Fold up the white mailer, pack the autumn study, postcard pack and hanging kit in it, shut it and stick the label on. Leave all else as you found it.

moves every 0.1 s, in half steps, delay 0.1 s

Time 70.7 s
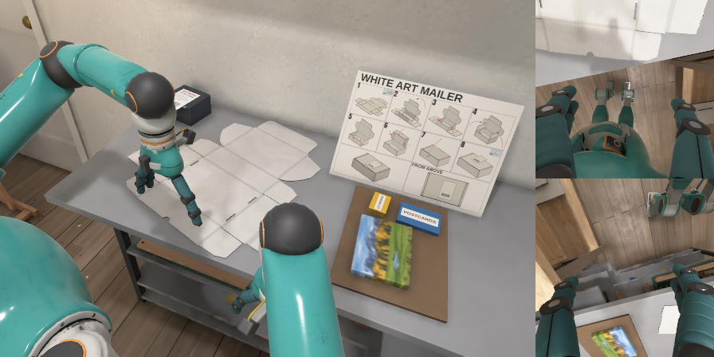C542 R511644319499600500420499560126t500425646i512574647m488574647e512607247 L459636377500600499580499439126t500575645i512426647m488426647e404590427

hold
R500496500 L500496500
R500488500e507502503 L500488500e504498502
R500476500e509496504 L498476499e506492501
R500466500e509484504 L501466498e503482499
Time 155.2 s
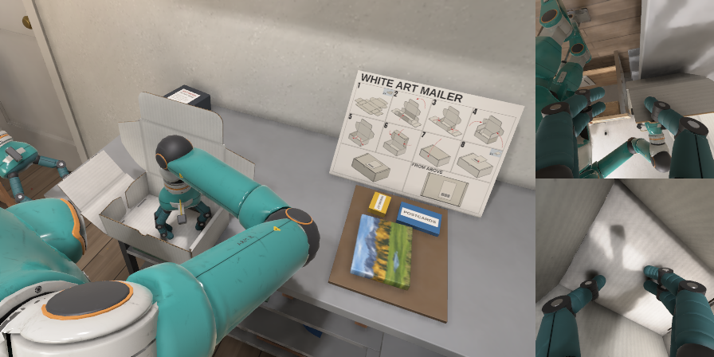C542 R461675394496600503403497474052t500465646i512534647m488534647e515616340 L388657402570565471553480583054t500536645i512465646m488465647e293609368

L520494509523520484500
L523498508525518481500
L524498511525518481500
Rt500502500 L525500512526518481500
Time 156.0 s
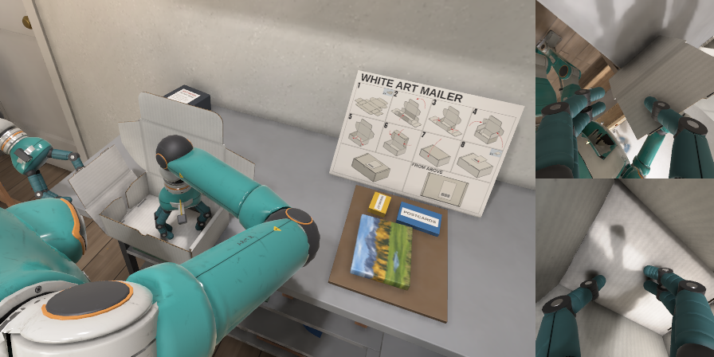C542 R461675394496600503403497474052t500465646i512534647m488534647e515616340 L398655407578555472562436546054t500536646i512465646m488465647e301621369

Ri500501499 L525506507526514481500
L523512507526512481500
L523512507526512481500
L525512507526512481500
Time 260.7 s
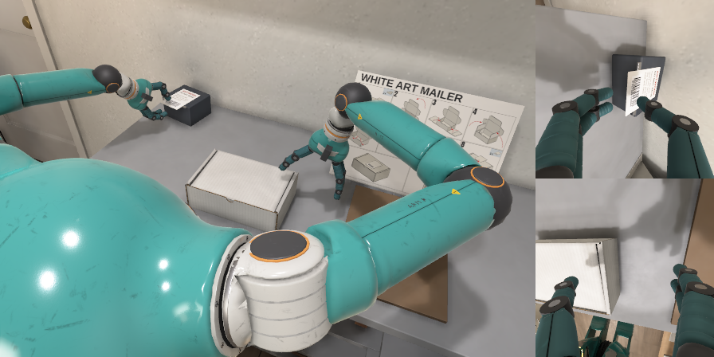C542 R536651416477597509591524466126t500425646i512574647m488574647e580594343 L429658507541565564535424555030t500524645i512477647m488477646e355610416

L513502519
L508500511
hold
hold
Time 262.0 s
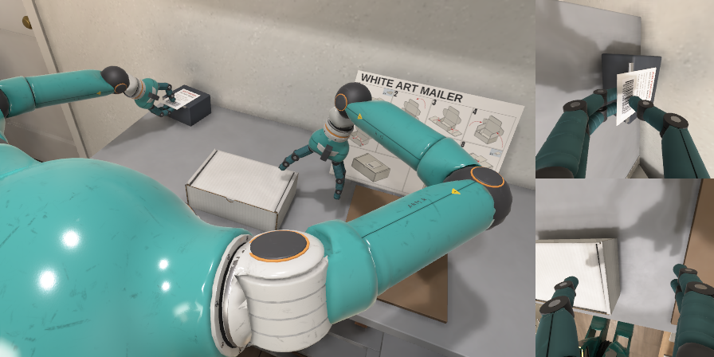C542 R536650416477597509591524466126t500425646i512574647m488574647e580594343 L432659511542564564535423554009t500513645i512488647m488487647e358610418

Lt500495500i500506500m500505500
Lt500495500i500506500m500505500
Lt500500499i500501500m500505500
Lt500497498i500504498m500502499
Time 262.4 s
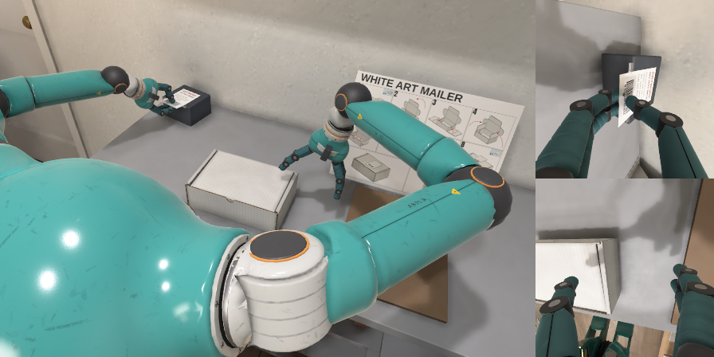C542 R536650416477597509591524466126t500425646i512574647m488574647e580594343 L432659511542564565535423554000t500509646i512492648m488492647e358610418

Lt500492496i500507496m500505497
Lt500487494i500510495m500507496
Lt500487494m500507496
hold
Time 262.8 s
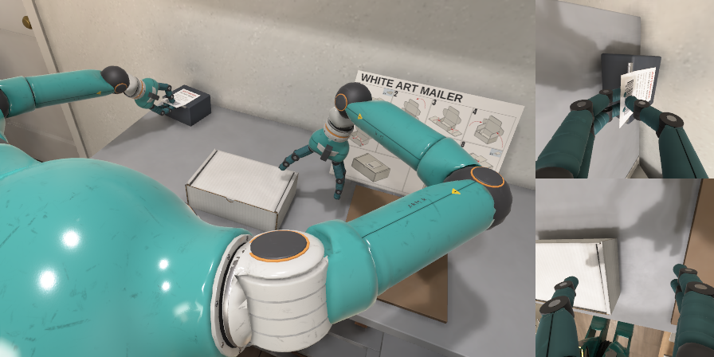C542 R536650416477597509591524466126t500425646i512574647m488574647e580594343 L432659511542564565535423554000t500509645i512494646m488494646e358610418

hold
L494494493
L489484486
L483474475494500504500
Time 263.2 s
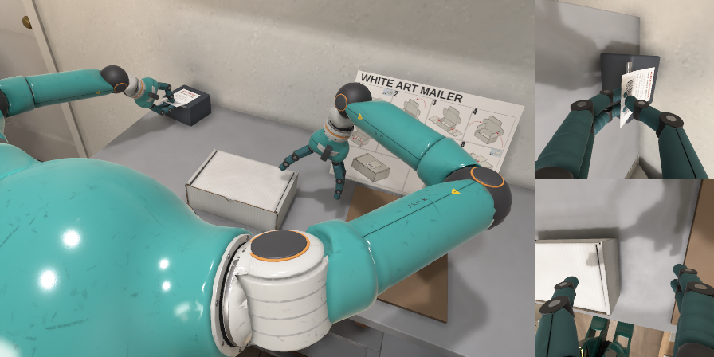C542 R536651416477597509591524466126t500425646i512574647m488574647e580594343 L431657510541564564535423554000t500507644i512495646m488494645e357609417

L479460468489500506500
L477448463482500509500
L480442453478498514500
L497440439481496513500
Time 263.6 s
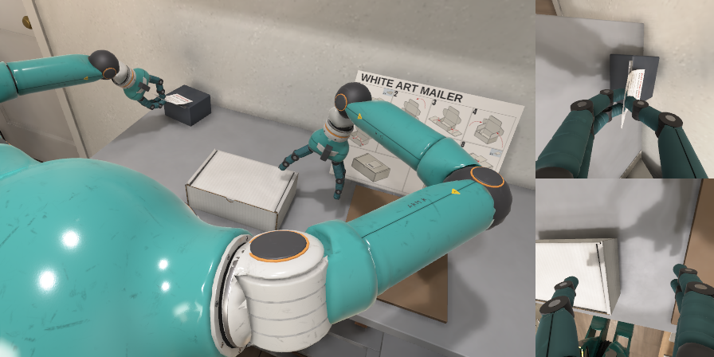C542 R536650416477597509591524466126t500425646i512574647m488574647e580594343 L426649503537572558539431561000t500507644i512495646m488494646e353602415

L520444430485492508500
L540450424490488507500
L553454423494486504500
L558456423496486503500
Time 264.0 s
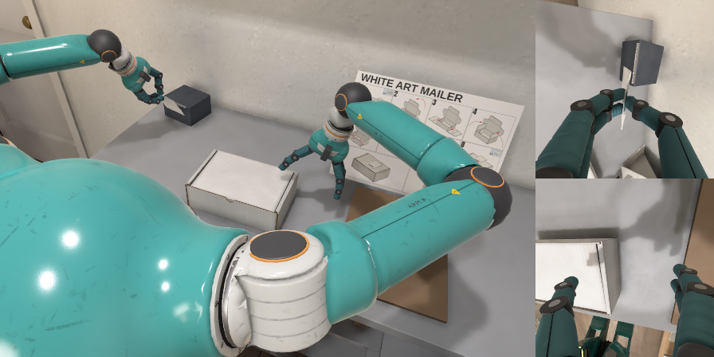C542 R536650416477597509591524466126t500425646i512574647m488574647e580594343 L433636485528580553537440571000t500507644i512495646m488493646e352593416

L558456423497486501500e530484521
L557460425497488501500
L562468423497490501500
L566480425500492500500
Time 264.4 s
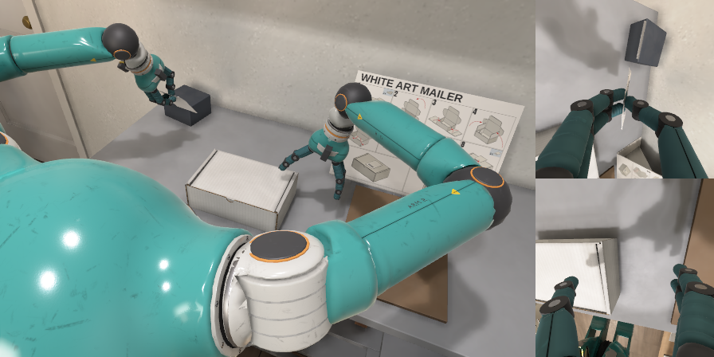C542 R536650416477597509591524466126t500425646i512574647m488574647e581594343 L444628470523581554532441574000t500507644i512495646m488493646e358591419

L570490426503496499500
L571498427505498498500
L574504426506500496500
L573506428506500496500e584512524
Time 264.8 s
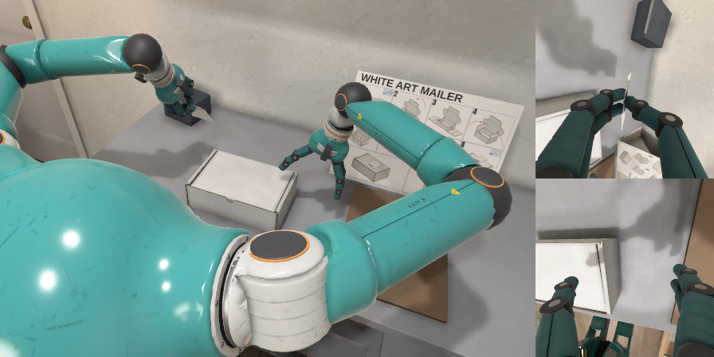C542 R536650416477597509591524466126t500425646i512574647m488574647e580594343 L462627452522579558528438573000t500507644i512495646m488493646e376595428

L576506427506500496500e594510520
L575506429505500498500e599506515
L574506426505500498500e603484511
L574506426508500497500e605456502
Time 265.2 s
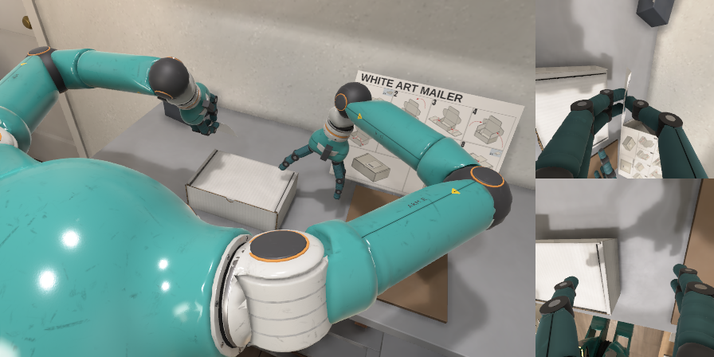C542 R536650416477597509591524466126t500425646i512574647m488574647e580594343 L477628438523576561527435571000t500507644i512495646m488493646e392596431

L573506428508502497500e605440494
L573504428506502496500e608434482
L568512435504500497500e603442473
L548530458503500499500e572478478
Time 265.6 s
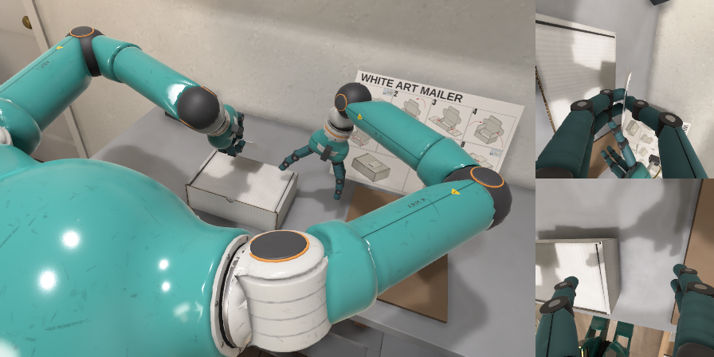C542 R536651416477597509591524466126t500425646i512574647m488574647e580594343 L493629422526571565526430566000t500507644i512495646m488493646e416584430

L525546483e538516489
L508536497
hold
hold
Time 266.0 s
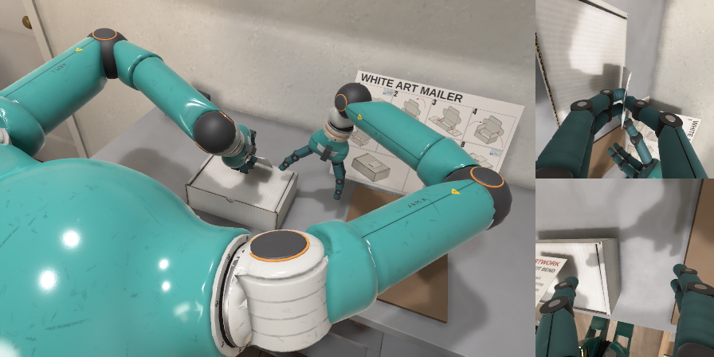C542 R536651416477597509591524466126t500425646i512574647m488574647e580594343 L498636418525571566526429566000t500507644i512495646m488493646e426583427

hold
L501514498501492498500e516494494
R498502499 L502528496501484498500e530492488
R496500498 L500530491e527498489
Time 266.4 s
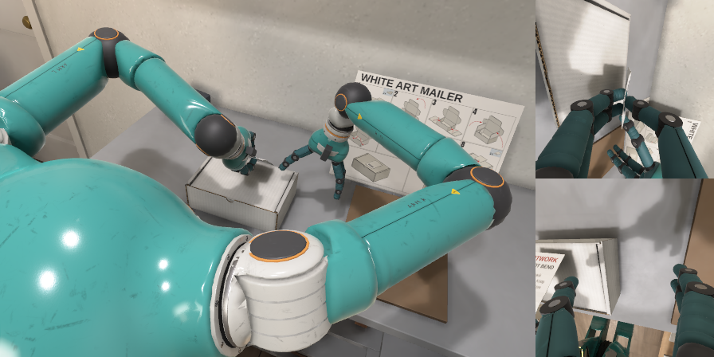C542 R536651416477597509591524466126t500425646i512574647m488574647e580594343 L498638418523571567523429567000t500507644i512495646m488493646e427583427

L494526484500496500500e518494491
R496502500 L491528481e518492491
R492500503 L491526481e517496492
R465510513 L492532483
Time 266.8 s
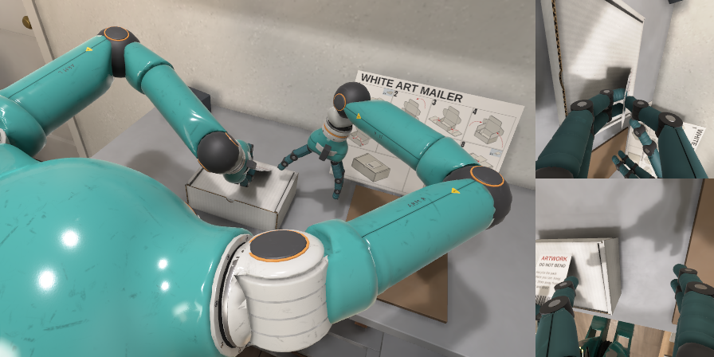C542 R535650416477597509591524466126t500425646i512574647m488574647e580594343 L497644414521570568520429567000t500507644i512495646m488493646e432581424

R438514524e475506544 L496530489
R429516529 L496528494
R436522530 L496528494
R449528525 L498522495
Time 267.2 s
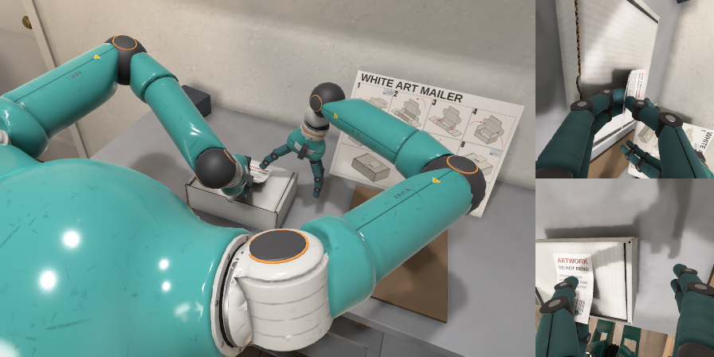C542 R521655422477597508591524466126t500425646i512574647m488574647e574597354 L496652412521571568520429568000t500507644i512495646m488493646e435586424

R464530521 L501516498
R481528513 L500510500
R494522504 Lt500492497i500506498m500506498
R500512500 L500500500t500497499i500502499m500502499
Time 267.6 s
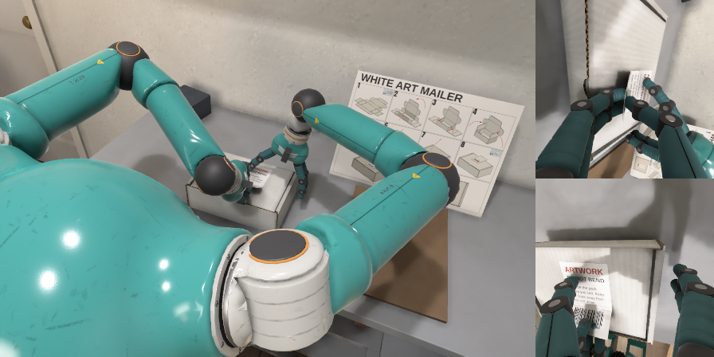C542 R516660425477597508591524466126t500425646i512574647m488574647e570600358 L496654412521571568520429568000t500507644i512495646m488493646e435588424

R501506498 L500498500t500501500i500499500m500499500
Lt500502500i500498500m500498500
Lt500504500i500497500m500497500
Lt500504500i500496500m500496500
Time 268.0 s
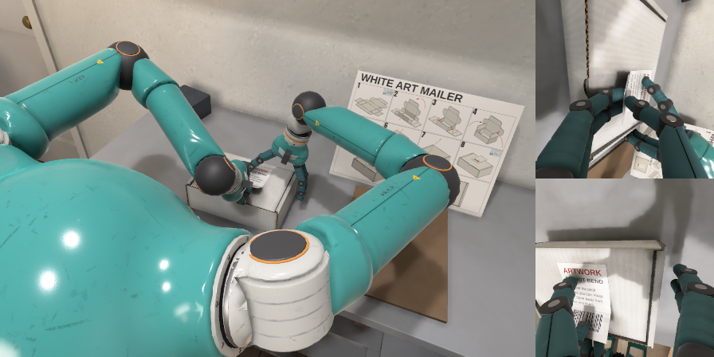C542 R516661425477597509591525466126t500424645i512574647m488574647e570601357 L496654412521571568520429568000t500509645i512493646m488492646e435588424

Rt500502501 Lt500507500i500490500m500493500
Li500489500
Li500490500m500496501
Rt500503501 Lt500502501i500492500
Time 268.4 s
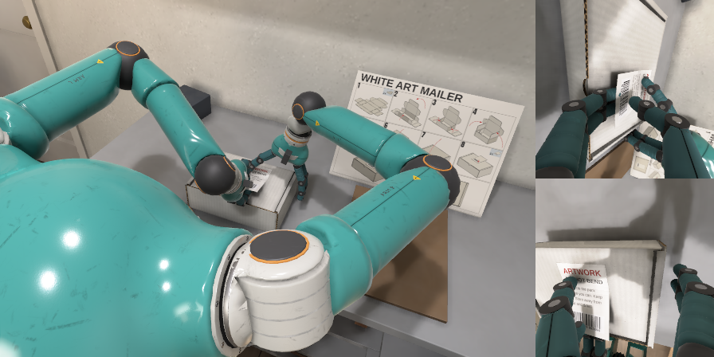C542 R516661425477597509591525466126t500424645i512574647m488574647e570601357 L496654412521571568520429568013t500515645i512485646m488485646e435588424

hold
hold
L501498498t500501500
Rt500504501 Li500497501
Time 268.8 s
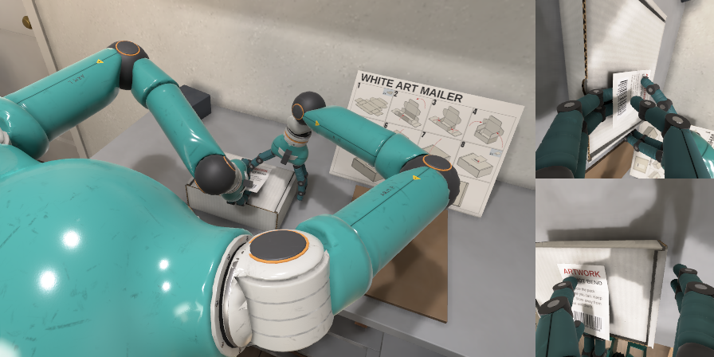C542 R516661425477597509591525466126t500424645i512574647m488574647e570601357 L496654412521570568520429567016t500517646i512482646m488484647e435588424

Li500498501
L499498497
Rt500504502 L497498496497500501500i500499501
L492496483487502505500i500500501
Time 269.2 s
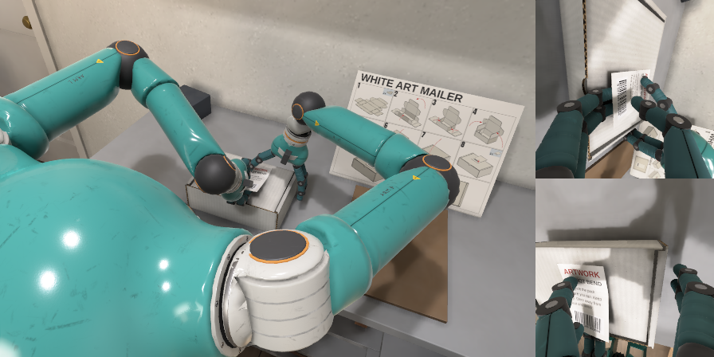C542 R516661425477597509591525466126t500424645i512574647m488574647e570601357 L496653412521571568520429568018t500517645i512481647m488484647e435588424

L488494468476504509500i500501501
L484492464471504511500i500502500
Rt500504502 L479494470469504510500i500503499
L454492503473504510500
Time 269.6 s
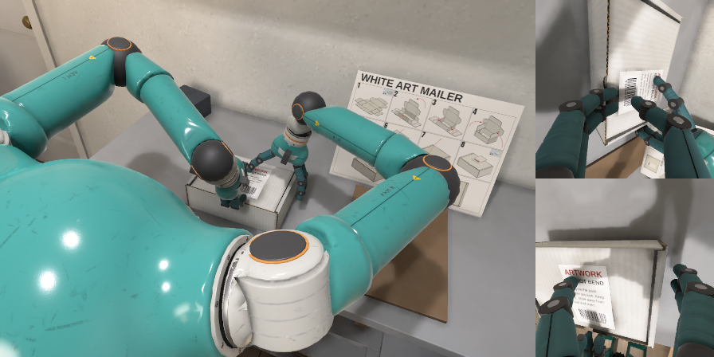C542 R516661425476597509591525466126t500425645i512574647m488574647e570601357 L493652405518583553526444578017t500517645i512482647m488484647e432587425

L428492537481506507500e395480531
L415492555484506506500e374478525
L419496560487504505500e376486515
L442508559e403496505
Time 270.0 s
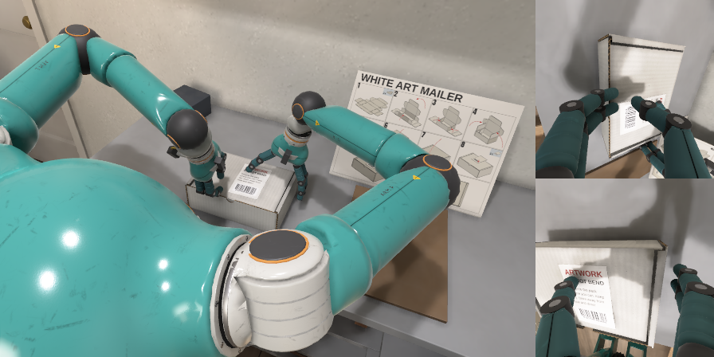C542 R516660425476597509591525466126t500425646i512574647m488574647e570601357 L477650412516590540532457584016t500517645i512484647m488484647e412584430

L467522553
L484526534499500502500
L494526513
Rt500504501 L498516504
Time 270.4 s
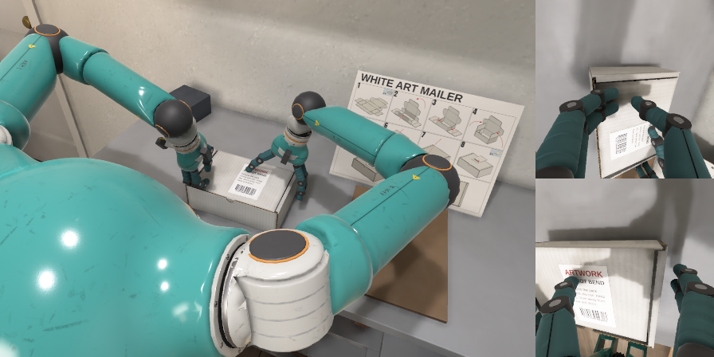C542 R516661425476597509590525466126t500425646i512574647m488574647e570600357 L471655421515591538533459585015t500517645i512485646m488486646e396585431

hold
Lm500497501
Li500497502m500496501
R502504496 Lm500495502
R493504477 Li500496502
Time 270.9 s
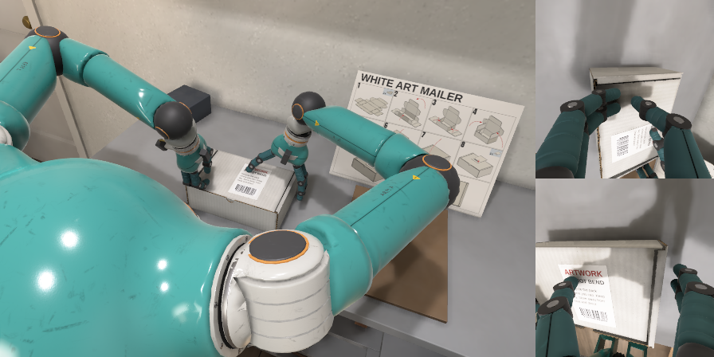C542 R516661424476597509590525466126t500425645i512574647m488574647e570600357 L470656421515591538533460585014t500517645i512486645m488487645e396585431

R483506457 Lm500494502
R479506446 Li500495502
R478506443498500499500 Li500495503m500494502
R478506443 Li500495503m500493502
